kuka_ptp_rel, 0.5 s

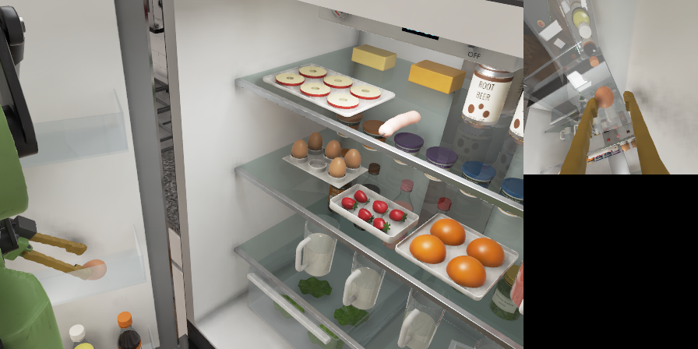R joints -42 0 135 -45 91 -74, 481 147 47, 44 -53 -72, 86 49 17, 51. Torso joints 333. Camera -198 -236 719, 84 2 -54, 5 -100 4

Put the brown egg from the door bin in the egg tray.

PTP_REL {A1 4.38, A2 1.47, A3 0.40, A4 5.40, A5 0.82, A6 -0.08}
